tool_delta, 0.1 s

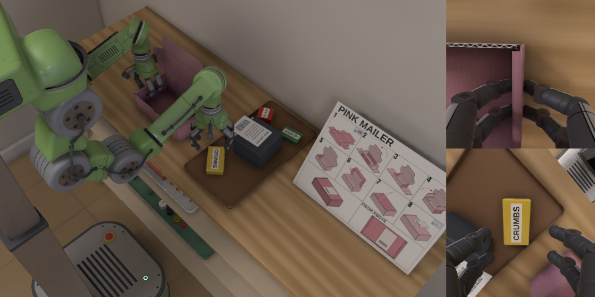R -36 1142 890, 0 100 0, -100 0 2, 71, tips 18 -43 146, 18 44 147, -18 44 147, -18 -43 147. L -262 1213 1178, 4 100 -4, -69 6 72, 3, tips 18 8 142, 18 -12 143, -18 -11 143, -18 8 142. Base. Camera 2110, 0 80 60, 100 0 0

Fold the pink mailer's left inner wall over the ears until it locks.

R501497501500500500501t500500500i500500500m500500500r500500500 L499497502500500500497t500485491i500524487m500523488r500477486 B500500500
